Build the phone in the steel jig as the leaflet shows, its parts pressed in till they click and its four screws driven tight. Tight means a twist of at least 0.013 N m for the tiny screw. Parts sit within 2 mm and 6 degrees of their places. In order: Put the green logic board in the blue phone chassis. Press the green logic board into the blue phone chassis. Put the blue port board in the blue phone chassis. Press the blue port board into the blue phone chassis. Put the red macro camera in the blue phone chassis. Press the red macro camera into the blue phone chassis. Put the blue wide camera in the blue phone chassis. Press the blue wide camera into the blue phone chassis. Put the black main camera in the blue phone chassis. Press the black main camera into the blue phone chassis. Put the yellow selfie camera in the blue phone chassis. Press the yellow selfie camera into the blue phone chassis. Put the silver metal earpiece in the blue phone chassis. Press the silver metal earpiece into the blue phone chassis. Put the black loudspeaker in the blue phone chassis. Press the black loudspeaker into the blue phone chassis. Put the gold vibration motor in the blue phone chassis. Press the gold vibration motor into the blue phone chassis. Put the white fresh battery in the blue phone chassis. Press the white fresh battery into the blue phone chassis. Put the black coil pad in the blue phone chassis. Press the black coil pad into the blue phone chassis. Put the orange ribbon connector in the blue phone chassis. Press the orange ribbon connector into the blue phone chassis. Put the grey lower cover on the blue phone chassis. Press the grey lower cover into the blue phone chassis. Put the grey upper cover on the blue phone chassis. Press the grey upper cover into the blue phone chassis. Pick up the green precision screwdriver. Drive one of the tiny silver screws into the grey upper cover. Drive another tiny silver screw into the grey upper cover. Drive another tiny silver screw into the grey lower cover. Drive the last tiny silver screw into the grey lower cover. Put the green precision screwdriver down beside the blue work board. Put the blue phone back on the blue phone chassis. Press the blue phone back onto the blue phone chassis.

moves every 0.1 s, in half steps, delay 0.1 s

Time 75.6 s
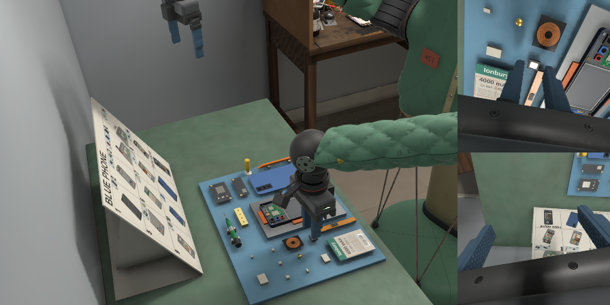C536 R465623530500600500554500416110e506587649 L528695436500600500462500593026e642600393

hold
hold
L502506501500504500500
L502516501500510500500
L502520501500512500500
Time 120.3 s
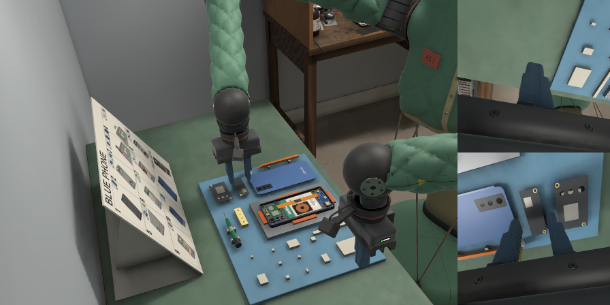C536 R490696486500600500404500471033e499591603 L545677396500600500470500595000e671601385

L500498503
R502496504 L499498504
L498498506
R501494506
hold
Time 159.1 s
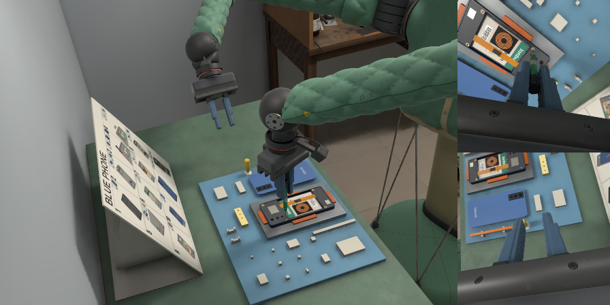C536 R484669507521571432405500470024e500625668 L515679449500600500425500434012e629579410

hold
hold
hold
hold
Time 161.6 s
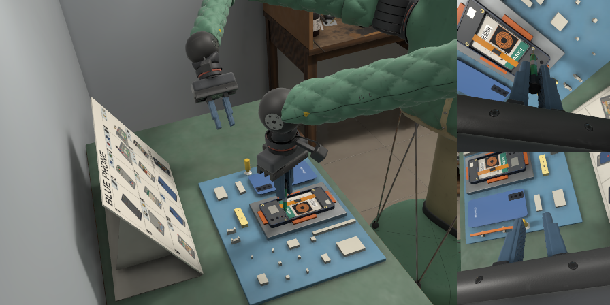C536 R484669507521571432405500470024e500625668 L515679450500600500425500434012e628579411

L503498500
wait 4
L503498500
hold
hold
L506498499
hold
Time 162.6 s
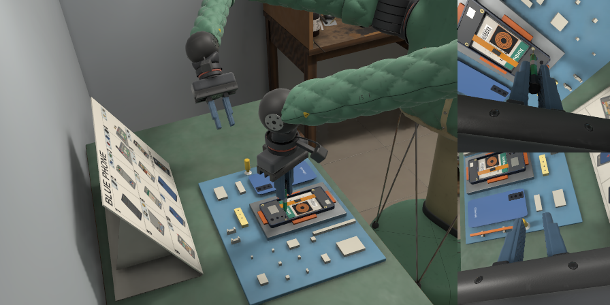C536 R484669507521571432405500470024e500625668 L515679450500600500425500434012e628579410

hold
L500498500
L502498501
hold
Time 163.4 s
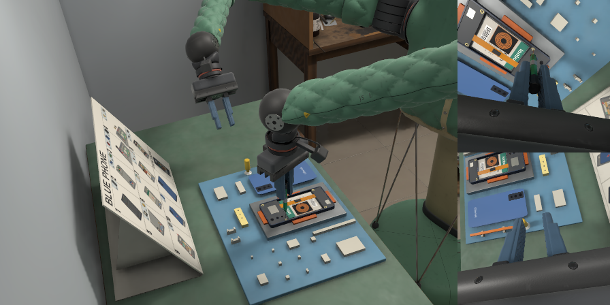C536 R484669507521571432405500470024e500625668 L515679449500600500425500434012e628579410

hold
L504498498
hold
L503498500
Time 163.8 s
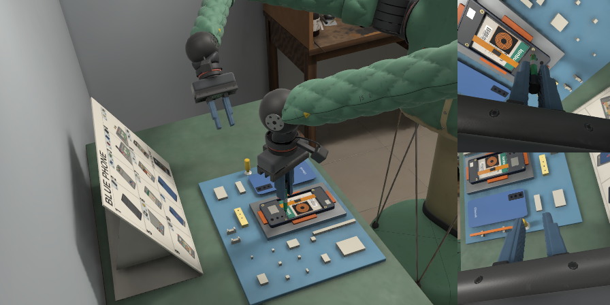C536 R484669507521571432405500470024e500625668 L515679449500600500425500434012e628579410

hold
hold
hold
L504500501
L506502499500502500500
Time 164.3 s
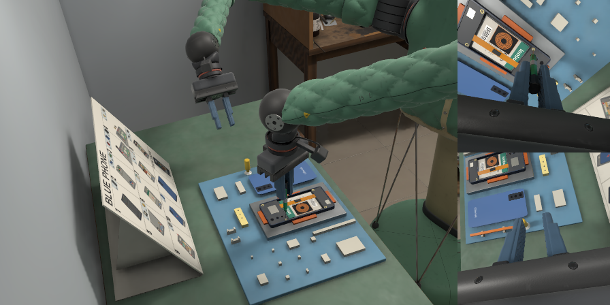C536 R484669507521571432405500470024e500625668 L515679450500600500425500434012e628579410

L506502499500520500500
L503502500500542500500e485526493
L503502500500570500500
L503502500500594500500e486546479
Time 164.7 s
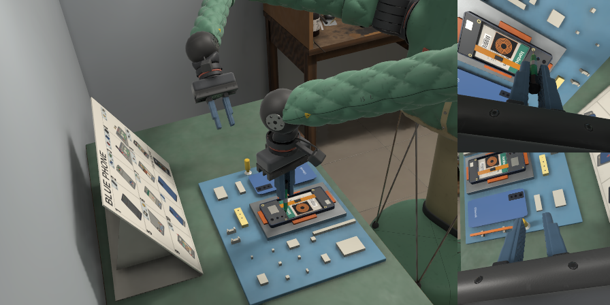C536 R484669507521571432405500470024e500625668 L516679450500600500412500452012e629581409

L503502500500606500500
L503502500500608500500e488548480
L503502500500606500500
L503502500500608500500e488548483
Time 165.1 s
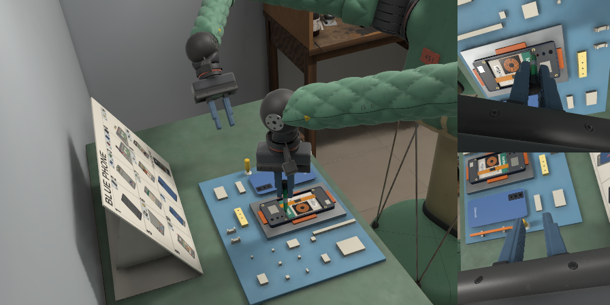C536 R484669507521571432405500470024e500625668 L515679450499600500404499528012e629588404

L503502500500610500500
L503502500500608500500e488544486
L503502500500606500500
L503502500500608500500e485540490
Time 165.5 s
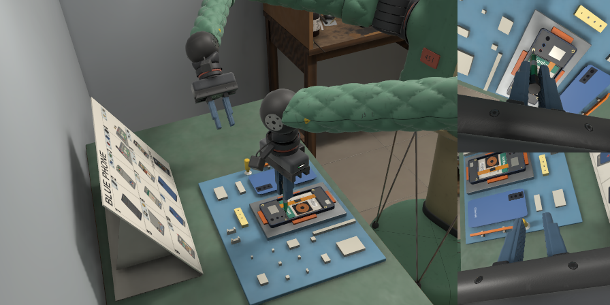C536 R484669507521571432405500470024e500625668 L515679450499600500454500589012e630596400

L503502500500610500500
L503502500500608500500e488534493
L504502498500608500500
L503502500500608500500e487536495
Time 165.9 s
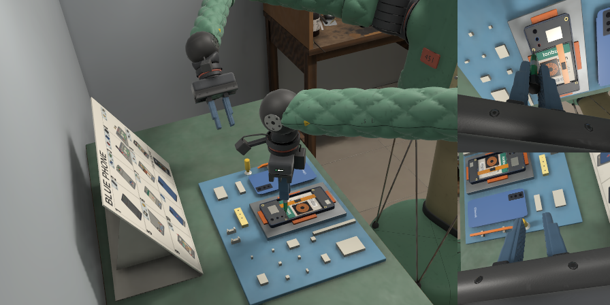C536 R484669507521571432405500470024e500625668 L515680450500600501533500594012e630602398

L503502500498610499500
L504502501498606499500e485532496
L504502501500606500500
L503502500500608500500e488532496
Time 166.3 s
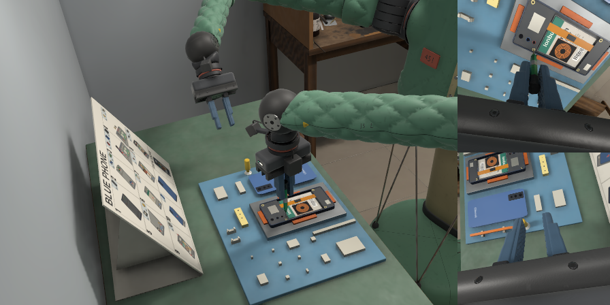C536 R484669507521571432405500470024e500625668 L516679450500600500592500540012e629608396

L504500498500606500500
L503502500500610500500e490528497
L503502500500608500500
L503502500500608500500e488528499
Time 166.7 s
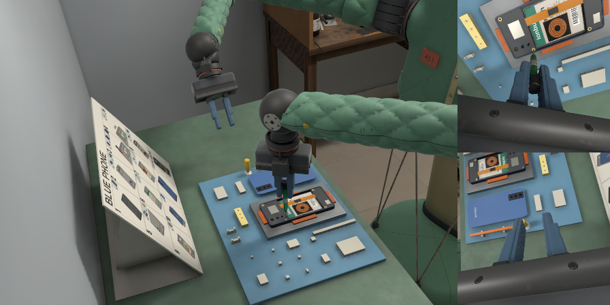C536 R484669507521571432405500470024e500625668 L516680450500600500592500462012e629612394

L503502500500610500500
L503502500500606500500e488528499
L503500500500608500500
L503502500500602500500e487526500
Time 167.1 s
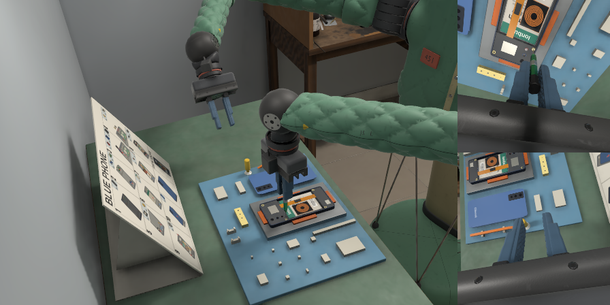C536 R484669507521571432405500470024e500625668 L515680450500600500536500407012e629617393

L503502500500570500500
L503502500500536500500
L503500500500520500500
L503500500500516500500
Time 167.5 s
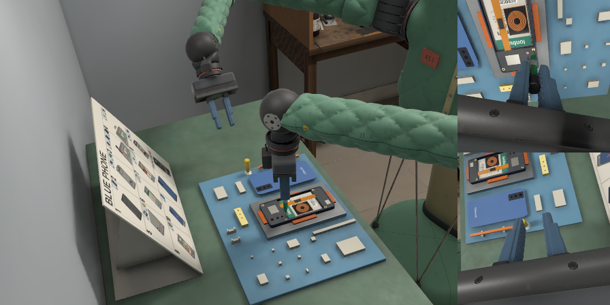C536 R484669507521571432405500470024e500625668 L515680450500600500492500400012e629619393

L503502500500514500500
L503502500500514500500e489506504
L503500500500516500500
L503500500500516500500
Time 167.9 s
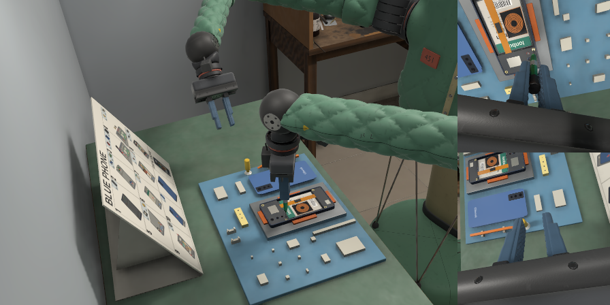C536 R484669507521571432405500470024e500625668 L515680450500600500481500402012e629620393

L503502500500514500500
L503502500500514500500
L503500500500516500500
L503502502500516500500
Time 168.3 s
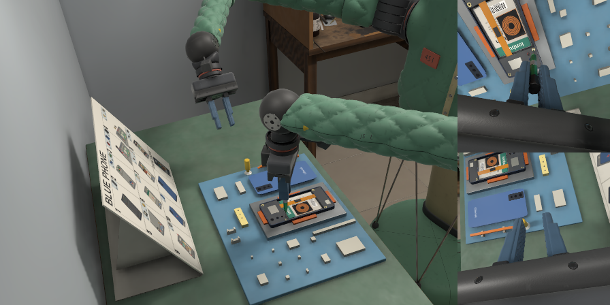C536 R484669507521571432405500470024e500625668 L515680450500600500470500405012e629620393

L502502507500516500500e480574497
L503500502500516500500e474626495
L505502494501510498500e482608496
Le489552501
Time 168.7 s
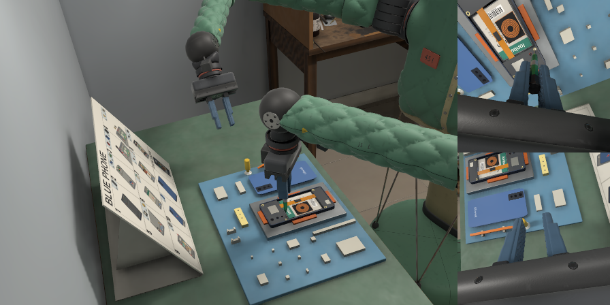C536 R484669507521571432404500470024e500625668 L515680450500600500459500409012e627633391

hold
hold
L502494501
L503488500500498500500
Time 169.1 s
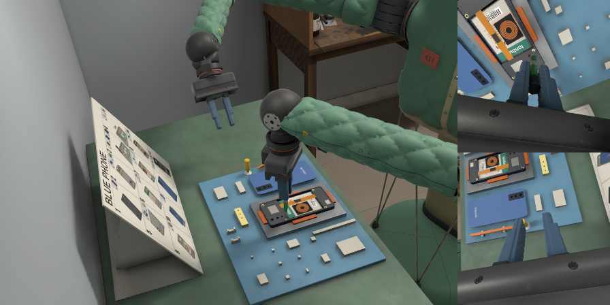C536 R484669507521571432405500470024e500625668 L516680450500600500459500409012e627639391

L503488500500484500500
L503492500500466500500
L503496500500438500500
L503498500499412502500
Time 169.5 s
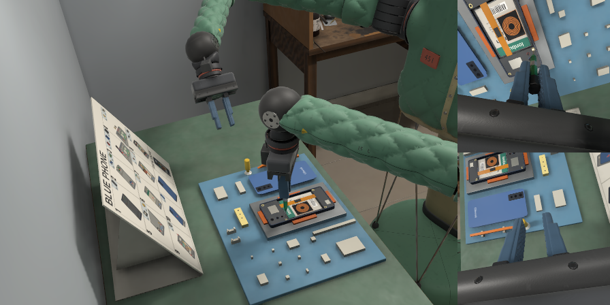C536 R484669507521571432405500470024e500625668 L516678449501600500477500403012e627638391

L503498500499400502500
L503496500502400501500e492502504
L503496500500396500500
L503496500500398500500e491494505
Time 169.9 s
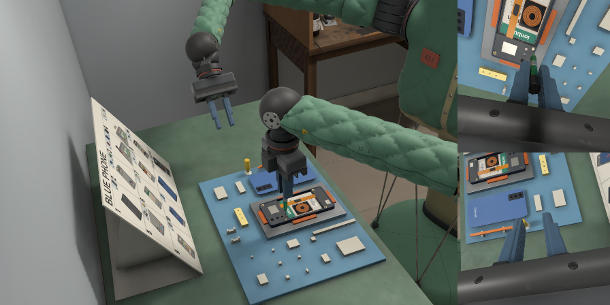C536 R484669507521571432405500470024e500625668 L516678449500600500549500413012e627638391

L503498500500396500500
L503496500500396500500
L503498500500396500500e492500504
L503498500500398500500
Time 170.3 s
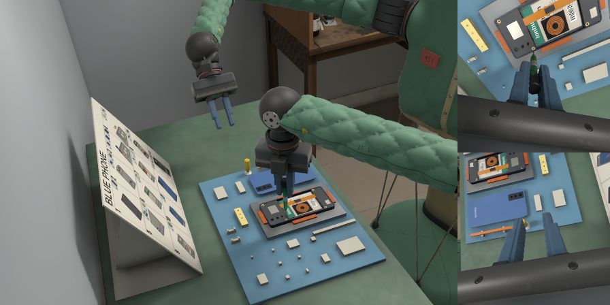C536 R484669507521571432405500470024e500625668 L516678450500600500597500474012e627637391

L503496500500398500500
L503496500500396500500e492502504
L503498500500398500500
L503496500500398500500e491494505
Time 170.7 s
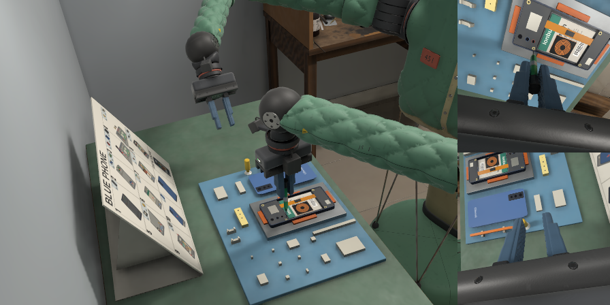C536 R484669507521571432405500470024e500625668 L516678449500600500587500550012e627636391

L503498500500400500500
L503496500500398500500
L503498500500396500500e492500504
L503498500500396500500
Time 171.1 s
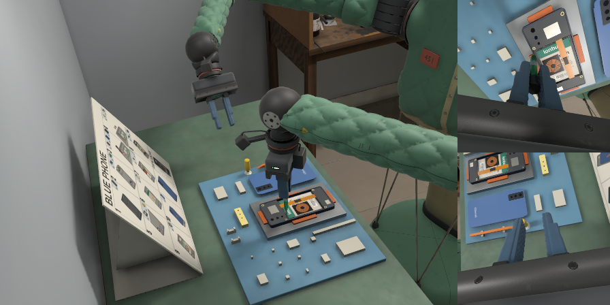C536 R484669507521571432405500470024e500625668 L516678449500600500526500596012e628634391

L503496500500398500500e491494505
L503496500500398500500
L503496500500398500500
L503498500500398500500e492500504
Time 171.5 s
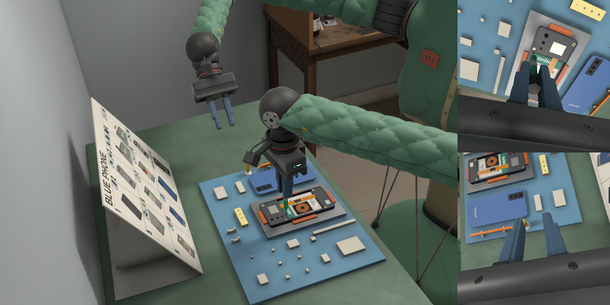C536 R484669507521571432405500470024e500625668 L516678449500600500451500587012e628632391

L503498500499398502500
L503496500499398502500e491494505
L503498500502398501500
L503496500502396501500e491494505
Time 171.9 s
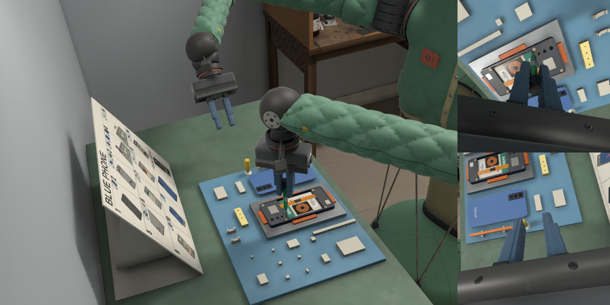C536 R484669507521571432405500470024e500625668 L515678449500600500404500527012e628630391

L504496498500398500500
L503496500500398500500
L503498500500396500500e491496505
L503498500500404500500
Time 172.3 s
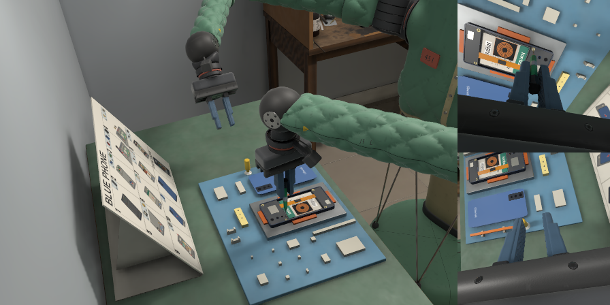C536 R484669507521571432405500470024e500625668 L516678449500600500413500450012e628628391

L503496500500442500500
hold
hold
hold
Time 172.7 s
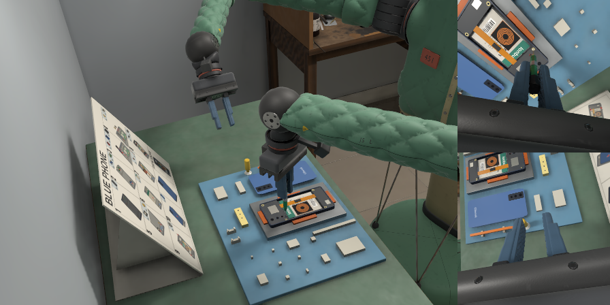C536 R484669507521571432405500470024e500625668 L516678449500600500436500423012e628626392

L504500501
L506502499
L504502498
hold
L503500500
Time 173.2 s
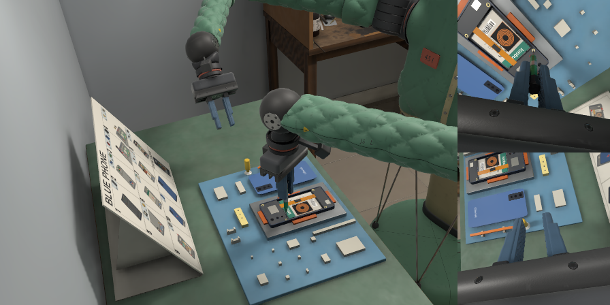C536 R484669507521571432405500470024e500625668 L516679449500600500436500423012e629627392

hold
hold
L503494500500498500500
L503490500
hold
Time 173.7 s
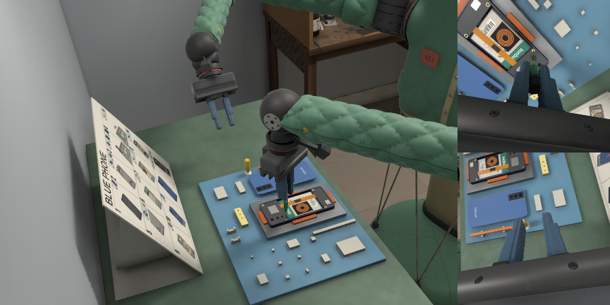C536 R484669507521571432405500470024e500625668 L516679449500600500436500423012e629627392

L503494500
hold
hold
L503500500
L502502501
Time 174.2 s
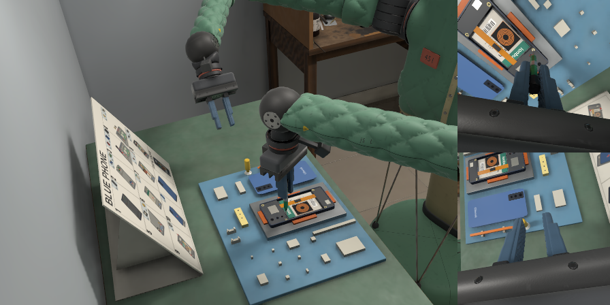C536 R484669507521571432405500470024e500625668 L516678449500600500436500423012e629626392

L502502501
L503500500
hold
L503498500
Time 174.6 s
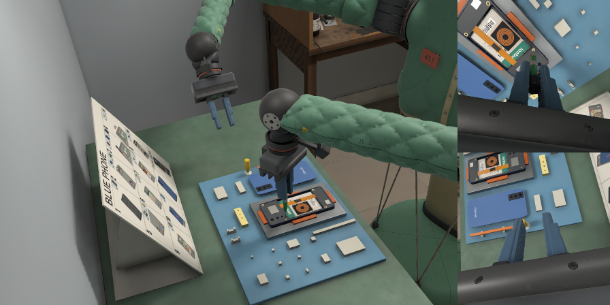C536 R484669507521571432405500470024e500625668 L516679449500600500436500423012e628627392

hold
hold
hold
L502498501
L503498500
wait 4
L504498501
hold
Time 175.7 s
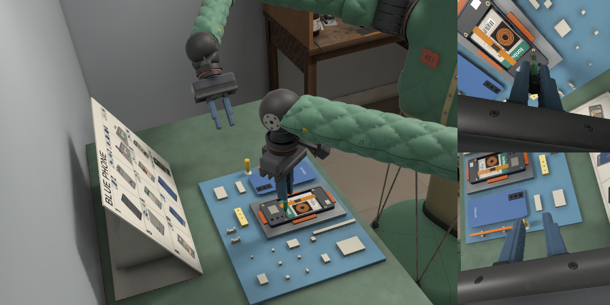C536 R484669507521571432405500470024e500625668 L516679449500600500436500423012e628627392

L504496498
L503496500
L502498501
hold
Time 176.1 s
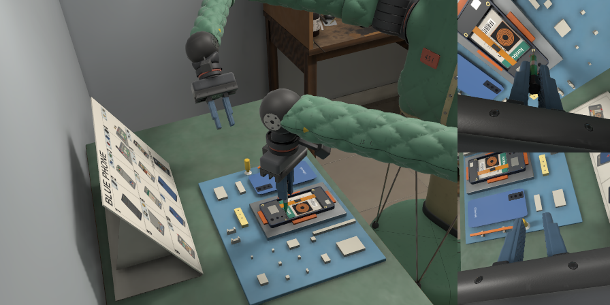C536 R484669507521571432405500470024e500625668 L516679449500600500436500423012e629627392

L503498500
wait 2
L503500500
L503502500500504500500
L503502500500520500500e489508504
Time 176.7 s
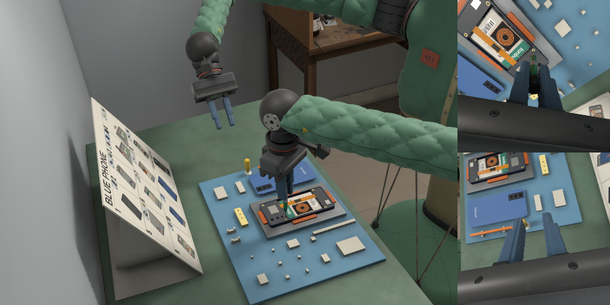C536 R484669507521571432405500470024e500625668 L516680449500600500436500423012e628627392

L503502500500540500500
L503502500502570501500e490514503
L503502500502594501500
L503502500500606500500
